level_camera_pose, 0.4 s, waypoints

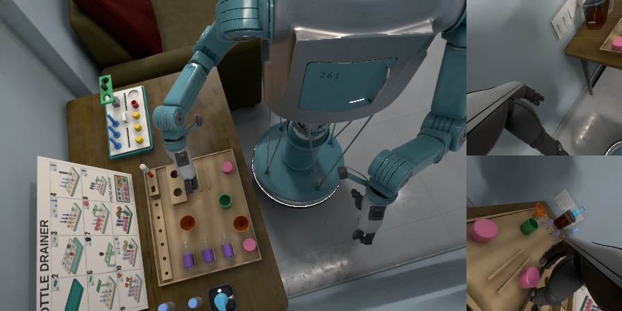R -208 909 313, -17 98 -6, 34 0 -94, 50, tips 15 14 124, 24 79 126, 7 79 126. L 266 835 174, 0 96 28, -1 -28 96, 96, tips 15 12 123, 21 -106 124, 4 -106 125. Base. Camera 1717, -7 92 39, 100 7 0
R448727328483598494534500406050t500500500i500500500m500500500 L567709294500596528499472596096t500500500i500500500m500500500 B500500500

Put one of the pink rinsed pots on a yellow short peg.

R448733328483598494534500406050i501500500 L567709294499596528499472596096
